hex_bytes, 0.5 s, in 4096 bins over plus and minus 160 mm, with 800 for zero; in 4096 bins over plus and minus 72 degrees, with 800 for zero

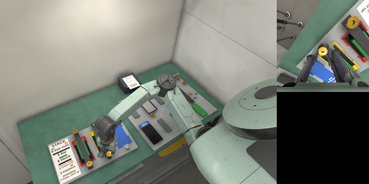R -108 956 464, -1 100 0, -96 0 29, 26. Base. Camera 1021, 3 73 68, 100 -4 0

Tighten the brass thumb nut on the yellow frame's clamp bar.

8058068017FF7FEE46CCF800800800
